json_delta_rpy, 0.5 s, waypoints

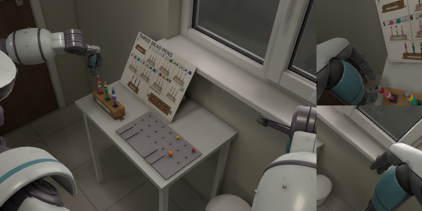R 594 -582 1175, -1 0 -100, 100 0 -1, 119, tips 21 -14 152, 30 130 154, 6 130 155. L 763 397 915, 0 1 -100, -88 -47 0, 20, tips 21 -38 153, 33 -78 154, 9 -78 154. Base. Camera -16 -640 1823, 57 47 -67, 64 -77 0

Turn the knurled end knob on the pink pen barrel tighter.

{"right": {"position": {"x": -0.2, "y": -0.1, "z": 0.1}}, "left": {"position": {"x": -3.2, "y": -12.1, "z": -26.8}, "rotation": {"roll": -0.3, "pitch": 0.4, "yaw": 0.0}, "grip": 0.17, "thumb": {"thumb_x": 0.1, "thumb_y": 0.1, "thumb_z": 0.0}, "index": {"index_x": 0.0, "index_y": -0.1, "index_z": 0.0}, "middle": {"middle_x": 0.0, "middle_y": -0.1, "middle_z": 0.0}}, "base": {"forward": -0.1, "left": 0.0, "turn_left": 0.0}}
